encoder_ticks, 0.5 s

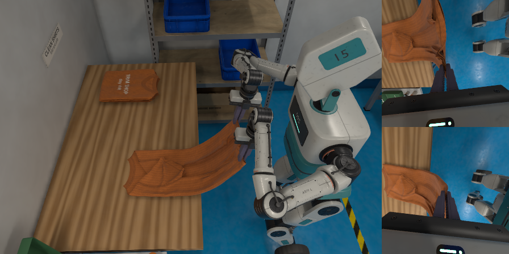R joints 92 31 -63 121 96 -113 0, 370 -110 1032, 17 0 -99, -99 1 -17, 5. L joints 92 27 -64 119 95 -113 0, 371 91 1031, 17 0 -99, -99 1 -17, 6. Torso joints 325. Base. Camera 579 793 2071, 0 -64 -76, -100 3 -2
3090,2403,1332,3426,3139,764,2050,5,3094,2361,1320,3401,3129,766,2049,6,325,0,0,2048

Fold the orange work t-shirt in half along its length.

3133,2420,1292,3440,3199,799,2070,0,3121,2365,1297,3413,3179,788,2076,7,326,0,0,2048
